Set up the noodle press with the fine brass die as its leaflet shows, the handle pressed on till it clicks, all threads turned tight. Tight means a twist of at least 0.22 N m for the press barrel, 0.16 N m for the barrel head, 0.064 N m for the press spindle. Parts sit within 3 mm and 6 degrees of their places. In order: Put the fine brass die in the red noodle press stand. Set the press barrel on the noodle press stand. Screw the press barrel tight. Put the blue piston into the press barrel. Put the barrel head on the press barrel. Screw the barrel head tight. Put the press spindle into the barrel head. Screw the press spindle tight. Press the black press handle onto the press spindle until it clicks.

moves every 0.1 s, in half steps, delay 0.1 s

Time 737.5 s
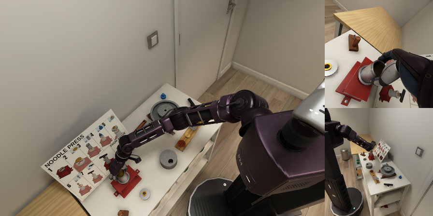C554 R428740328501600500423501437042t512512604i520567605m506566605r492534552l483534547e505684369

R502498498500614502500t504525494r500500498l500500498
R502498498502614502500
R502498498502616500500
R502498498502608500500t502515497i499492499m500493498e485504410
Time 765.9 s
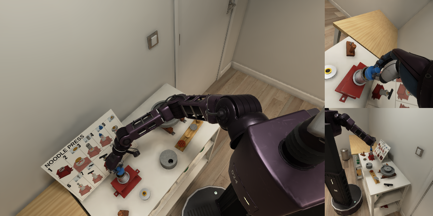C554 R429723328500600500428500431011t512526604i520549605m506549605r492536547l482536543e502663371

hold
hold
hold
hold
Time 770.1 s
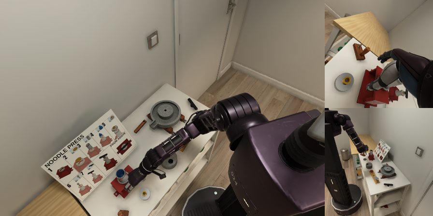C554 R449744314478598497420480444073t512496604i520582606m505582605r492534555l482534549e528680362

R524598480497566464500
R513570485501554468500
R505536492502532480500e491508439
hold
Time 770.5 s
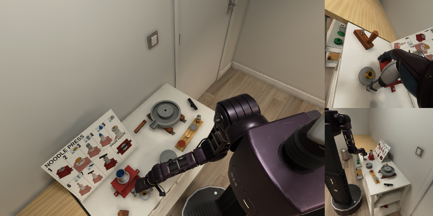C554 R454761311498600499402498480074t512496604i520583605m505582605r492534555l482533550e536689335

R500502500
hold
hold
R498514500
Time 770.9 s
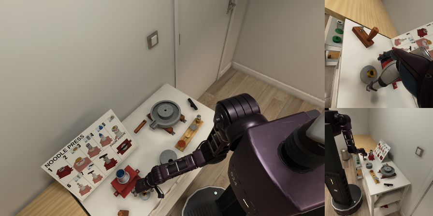C554 R454762311500600499401500483074t512496604i520583605m505582605r492534555l482533550e535689332

R498528502
R498536504
R500534500
R500532498
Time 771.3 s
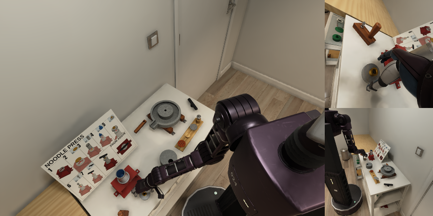C554 R454768312500600500401500483074t512496604i520583605m505582605r492534555l482533550e531689331

R502530498t500505500i500496500m500495500
R500522498
R500514498t500505500i500496500m500495500
R500506498t500504500i500496500m500495500
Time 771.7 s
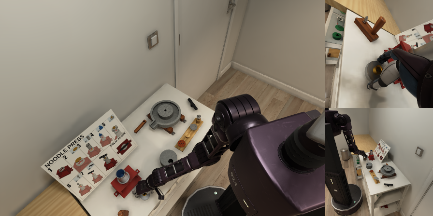C554 R454773312500600500401500483065t512501605i520579606m505578605r492534555l482533550e528689330

Rt500505500i500496500m500495500
Ri500496500m500495500
Rt500504500i500496500m500495500
Rt500499500i500496500m500495500
Ri500496500m500500499
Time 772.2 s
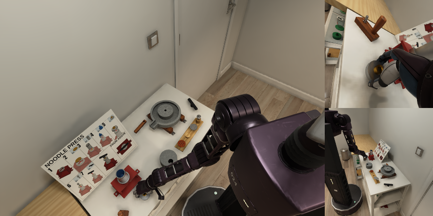C554 R454773312500600500401500483055t512505605i520573606m505572605r492534555l482533550e528689330

Ri500496500m500501500
Ri500496500
Rt500508500i500498500m500496500
Rt501516500i499495500m500492499r500500498l500500498
Rt501522498i499492499m500489498
R502500500i499491499r500500497l501500498
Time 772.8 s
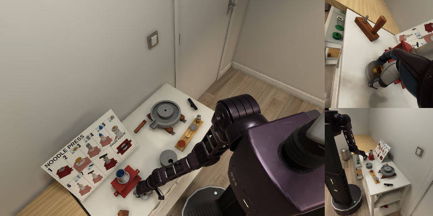C554 R454773312500600500401500483052t513505605i520570606m505570605r492534554l482533549e528689330

Rt501520498i499489499m500489498l501500498
Rr500500498
Rr500500498l500500498
hold
R500500498r500500498l500500498
R500486500502496500500
R500460500502486500500r500500498l500501498
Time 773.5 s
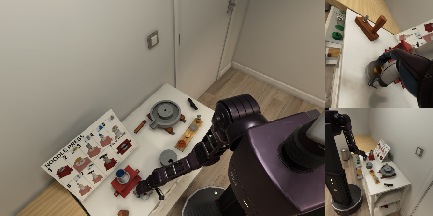C554 R454773312500600500401500483051t513506605i520570605m505570605r492533551l482533545e528689330

R496426502500468502500
R494396501500448502500
R488378505498432500500r500501499l500501499
R479374510498424498500
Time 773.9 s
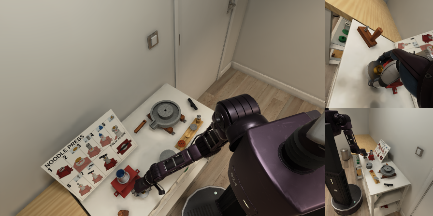C554 R453761312499600501406499465051t513506605i520570605m505570605r492533549l482534544e530687343

R464382521500422498500
R447392532500424498500e392410593
R430408542500426498500r499501499e391418551
R411426553498426498500e389436507
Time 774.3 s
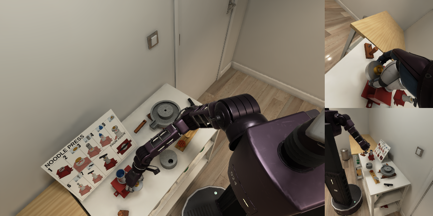C554 R445737317500600501439501421051t513506605i520570605m505570605r492534548l482535543e510669369

R411452553498432500500
R422474544498444500500
R450488528498464500500
R477494512
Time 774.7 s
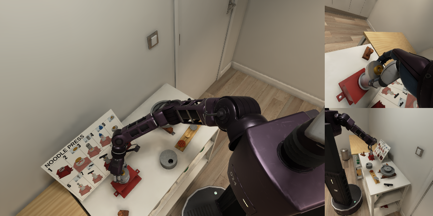C554 R431729326500600500474500404051t513506605i520570605m505570605r491535547l482535543e495664364

hold
hold
hold
R502514496502500500500
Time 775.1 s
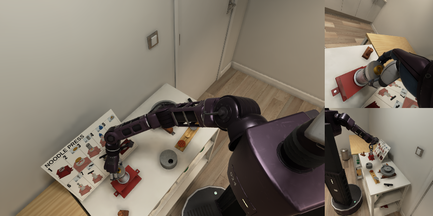C554 R428728328500600500480500402051t513506605i520570605m505570605r491535547l482535543e491662360

R500526494
R500526494
R500514498
R502508498
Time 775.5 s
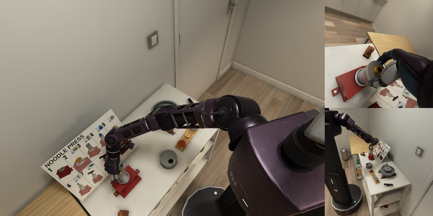C554 R428732327501600500480500402051t513506605i520570605m505570605r491535547l482535543e490663358

R504506500
R504506498
R502506498
hold
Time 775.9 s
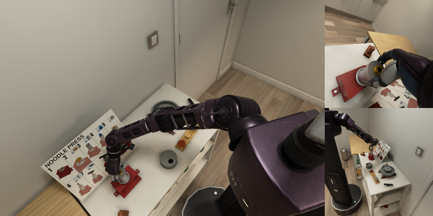C554 R428734327500600500480500402051t513506605i520570605m505570605r491535547l482535543e490664356

hold
Rt499520498r500501500
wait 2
R500504500502542500500
R500504500502586500500
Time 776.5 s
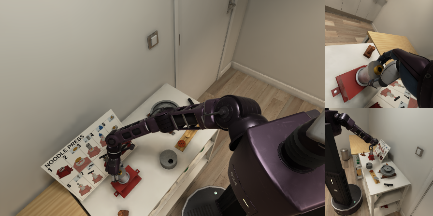C554 R428734327500600500480500402051t513506605i520570605m505570605r491536547l482535543e490664356

R502504500500612500500e584536547
R502504500498612500500e583548511
R500504498500614500500
R500502498500620502500
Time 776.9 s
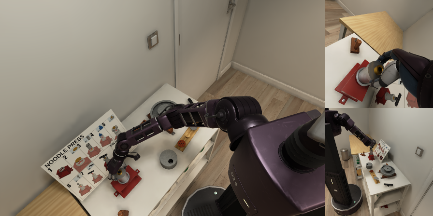C554 R428734327501600500422501438051t511506605i520569605m506570605r491536547l482535543e506672362

R500500500502626502500t503520498
R500502502502626502500
R500502502502626500500
R502500500502624500500e495526371
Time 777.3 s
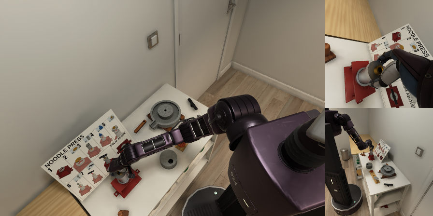C554 R428734328501600499400501504051t512506605i520569605m506570605r491536547l482535543e514682349

R502500500502624500500
R502502500502624500500t502519498i499491499m499491498
R502500498502606500500t500509500i500496500m500496500
R502500498502580500500t499500500i500501500m500501500e450472428
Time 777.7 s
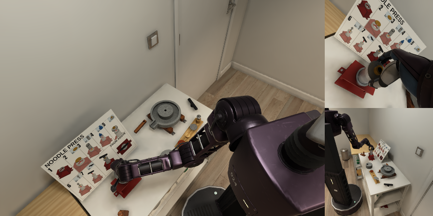C554 R428734328500600499434501575051t512505605i520569605m505569605r491536547l482535543e510684325

R502500498502536500500t500498500i500503500m500503500
R502500498502496500500t501496500i500505500m500505500
R504500498502448500500t502494500i500508500m500508500r500499502l500499502
R502498500500408500500t501496500m500506500r500499503l500498504
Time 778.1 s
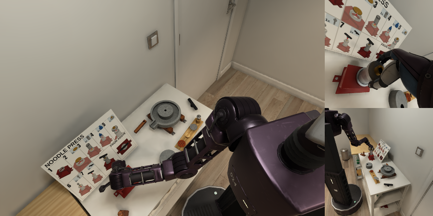C554 R428735328500600500460500592057t512503605i520572605m505573605r491536547l482535543e505681317

R502498500500382500500t501500500m500503500l500499503e560524601
R502498500500376500500r500499505
R502498498500374500500t500501500l500500501e522488640
R502498496498374502500r500500504l500500501
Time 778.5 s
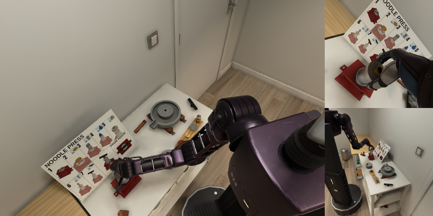C554 R428735328501600501407500537066t513500605i520578605m505578605r492534552l482533546e515685339

R502498496498372500500r500500502l500500501
R502498496498372500500l501500501
R502498500498378500500l501500501
R500498504498386500500l500500501
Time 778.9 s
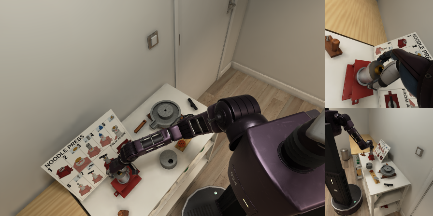C554 R428735327501600501407501464066t513500605i520578605m505578605r492534555l482533548e510677358

R500496504498388498500t500505500i500495500m500495500l500500502
R498496500498384498500
R498494496496398500500t500505500i500495500m500495500
R500492494496438502500t500505500i499500500m500500501
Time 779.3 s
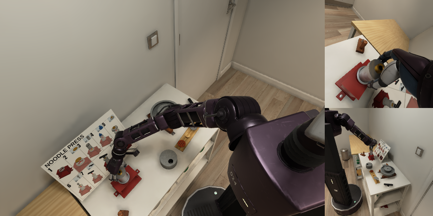C554 R428735328501600502457502410059t513503605i520575605m505575605r492534555l482533549e496667360

R502494498498476500500t500505500m500501500
Rt500501500i500499500m500499500
Rt500506500i500495500m500495499
R502498496500506500500t500513499i500491500m500492499r500500498l500500498
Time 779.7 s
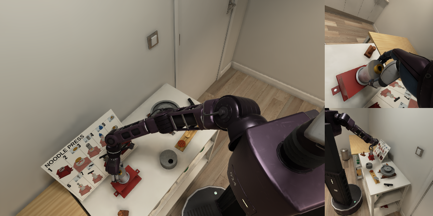C554 R428734328500600500483500401055t513507605i520575605m505574605r492534555l482533550e489664355

R502500498502542500500t501520498i499489500m500490499l501500498
R502500500502584500500i499491500m500491499r500500497
R504498498500610500500t502522497i499490499m499490498l501500498e589538543
R504498496498614502500t502521497r500500498e587550511
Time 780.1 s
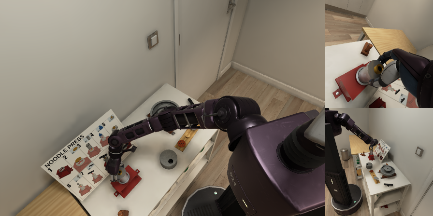C554 R428735328501600501460501408051t513508605i520572606m506571605r492534553l482533548e495666360

R502500496500616502500i499489499r500500498l500500498
R500498496500618502500t503520497r500500498l500500498e573566442
R500498496500624502500
R500498498502626502500r500500498l500501498
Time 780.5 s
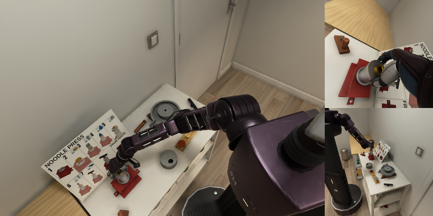C554 R428735328501600500408501461051t512508605i520572605m505571605r492533551l482533545e510676358

R498498498502626502500
R498498498502626500500
R500498498502624500500r500501499l500501499
R500498498504622500500t503519498i499491500m501492499
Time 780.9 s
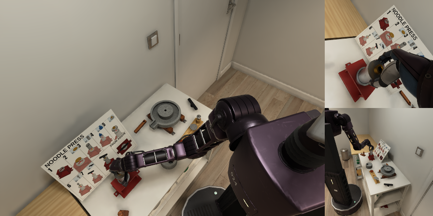C554 R428735328500600498409501542051t512507604i520571605m505571605r492533549l482534544e516686333

R500498498504604500500t501509500i500496500m500496500
R500496498504578500500t500499500i500501500m500501500r500499501l500499501e444472449
R500496498502536500500t500498500i500503500m499502500
R500498498502496500500t501496500i500505500m500504500
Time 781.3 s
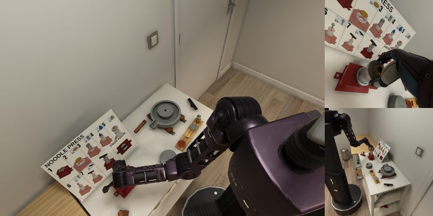C554 R428735328500600499456500590053t511506605i520572605m505572605r492534548l482535543e506682315

R500498500500448500500t501494500i500506500m500507500r500500502l500500501e533520541
R502498500500408500500i500504500m501505500r500500503l500500503
R504500500500382500500t500498500
R504500498500374500500
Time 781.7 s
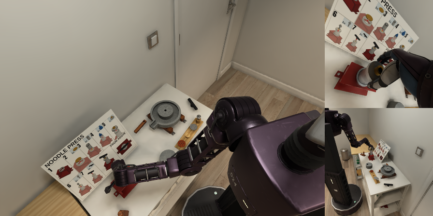C554 R428734328500600500435500576065t512500605i520578605m505578605r492533551l482534545e510684322

R502498498500374500500r500501504l501499503
R502498498500374500500r500500502l500500501
R500500496498372500500r500500502l500500501
R502500498498372500500r500500501l500500501
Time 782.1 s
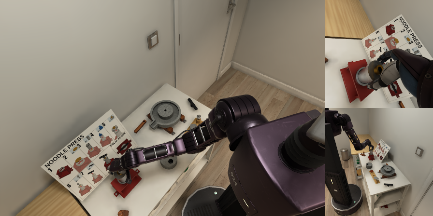C554 R428734327500600501400500504065t512500605i520578605m505578605r492534554l482533548e516684344

R502498502498376500500l501499502
R501498506498382500500
R498498504498384498500t500505500i500495500m500495500
R498496500498380500500
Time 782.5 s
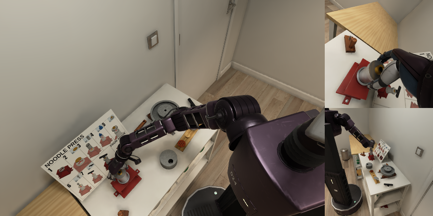C554 R428735328500600502429501429065t512500605i520578605m505578605r492533555l482533550e504671362

R499492494496400500500i500495500m500495500
R500492496496442500500t500504500i500501500m500495500
R502496498t500504500i500501500m500501500
Rt500502500i500499500m500499500
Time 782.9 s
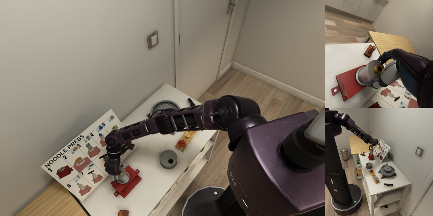C554 R428735328500600500484500401056t513505605i520574605m505572605r492533555l482533550e489665354

Rt500509500i500494500m500495499r500500499l500500499
Rt501516499i499490500m500490499r500500497l500500498
Rt501519498i499490500m500489498
R502498496t501520497i499489499m500488498l501500498
